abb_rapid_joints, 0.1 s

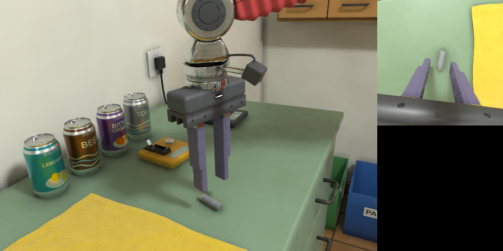R joints -82 44 61 0 75 -123, 112 696 58, 0 -1 -100, -44 90 -1, 40. Camera -368 846 365, 90 -21 -38, -26 -97 -6
MoveAbsJ [-82.4,44.0,61.1,0.0,75.3,-123.5], vmax, fine, tool0;
g_MoveTo 40.0;

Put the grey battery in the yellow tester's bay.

MoveAbsJ [-82.4,44.2,61.4,0.0,74.8,-123.5], vmax, fine, tool0;
